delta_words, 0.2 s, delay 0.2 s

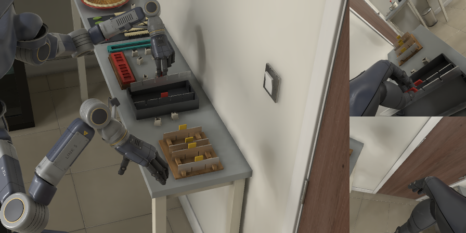R -72 1104 1154, 0 100 0, 99 0 -10, 96, tips 15 -12 123, 21 106 124, 4 106 125, -13 107 122, -28 104 102. L -37 1222 1822, 7 99 -8, -30 9 95, 0, tips 15 -38 124, 23 -53 125, 5 -53 125, -9 -40 59, -20 -38 57. Base. Camera 1350, 1 62 79, 100 -1 0

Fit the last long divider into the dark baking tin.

R right 0 tipaway 0 L left 3 down 19 near 3 tipright 1t502480492i497511495m500509495r500500500l501500500 B500500500
